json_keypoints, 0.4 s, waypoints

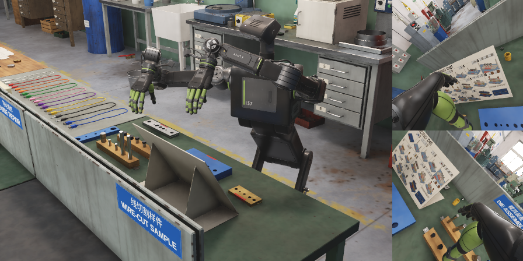R 395 -392 240, 0 3 -100, 100 4 0, 96, tips 15 -12 123, 21 106 124, 4 106 125, -13 107 122, -28 104 102. L 483 -95 324, 0 0 -100, -100 0 0, 96, tips 15 12 123, 21 -106 124, 4 -106 125, -13 -107 122, -28 -104 102. Base. Camera 1888 717 939, -79 -46 -41, -49 87 -3
{"right": {"points": [395.1, -396.4, 359.5, 337.1, -394.9, 239.6, 453.0, -389.9, 239.7], "thumb": [14.9, -12.0, 123.1], "index": [21.1, 105.6, 124.2], "middle": [3.9, 106.3, 125.3], "ring": [-12.6, 106.7, 121.6], "little": [-28.2, 104.3, 102.2]}, "left": {"points": [483.0, -95.3, 443.6, 424.7, -95.2, 323.7, 540.7, -95.0, 323.5], "thumb": [15.0, 12.0, 123.1], "index": [21.1, -105.6, 124.2], "middle": [4.0, -106.2, 125.3], "ring": [-12.6, -106.9, 121.5], "little": [-28.1, -104.4, 102.2]}, "base": [0.0, 0.0, 0.000]}

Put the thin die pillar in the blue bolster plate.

{"right": {"points": [426.5, -382.7, 372.6, 368.3, -381.9, 252.8, 484.2, -377.5, 252.6]}, "left": {"points": [483.0, -95.1, 443.4, 424.8, -95.1, 323.5, 540.8, -95.0, 323.3]}}
